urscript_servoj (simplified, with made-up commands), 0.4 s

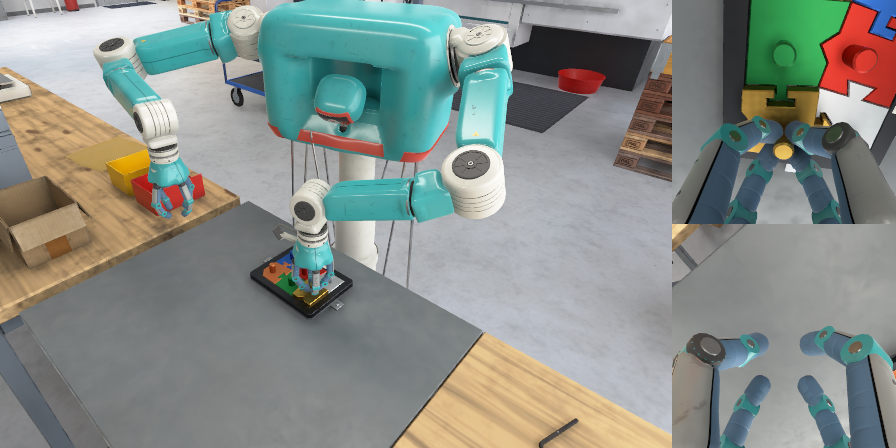R joints 53 67 -65 120 75 -83 -21, 374 -289 148, 0 -1 -100, 10 99 -1, 35, tips 0 -24 123, 24 0 123, 0 24 123, -24 0 123. L joints 63 25 -85 95 -115 75 -58, 369 57 43, 0 -2 -100, -79 -61 1, 7, tips 0 11 123, 11 0 123, 0 -10 123, -10 0 123. Torso joints 599. Base. Camera 976 395 680, -75 -35 -57, -43 90 0
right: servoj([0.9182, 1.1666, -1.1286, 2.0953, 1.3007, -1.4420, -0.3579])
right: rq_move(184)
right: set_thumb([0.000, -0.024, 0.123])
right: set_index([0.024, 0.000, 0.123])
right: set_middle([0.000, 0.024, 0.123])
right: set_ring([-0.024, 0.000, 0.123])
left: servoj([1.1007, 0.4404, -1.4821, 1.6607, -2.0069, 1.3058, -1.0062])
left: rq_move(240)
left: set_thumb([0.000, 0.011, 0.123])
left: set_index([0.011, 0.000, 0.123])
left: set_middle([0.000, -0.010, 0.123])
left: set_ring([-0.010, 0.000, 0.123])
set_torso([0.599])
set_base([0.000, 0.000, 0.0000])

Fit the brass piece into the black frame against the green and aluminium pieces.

right: servoj([0.9191, 1.1679, -1.1276, 2.0968, 1.3023, -1.4428, -0.3576])
right: set_thumb([0.000, -0.025, 0.123])
right: set_index([0.025, 0.000, 0.122])
left: servoj([1.0752, 0.4310, -1.4745, 1.6436, -2.0297, 1.3066, -1.0181])
left: rq_move(255)
left: set_thumb([0.000, -0.010, 0.110])
left: set_index([-0.018, 0.000, 0.103])
left: set_middle([0.001, 0.019, 0.102])
left: set_ring([0.016, 0.000, 0.103])
set_base([0.000, 0.000, -0.0003])
